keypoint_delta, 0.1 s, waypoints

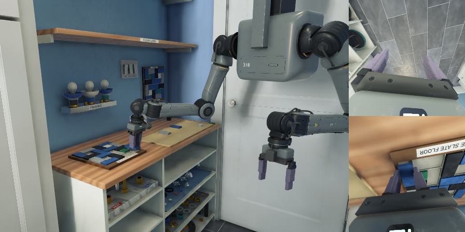R -208 421 1258, -13 99 8, -52 0 -85, 36. L 352 410 818, -4 99 -9, 57 -5 -82, 94. Base. Camera 465, 0 21 98, 100 0 0

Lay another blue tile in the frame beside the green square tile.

R500505499482501471518501529 L499501500 B501500500
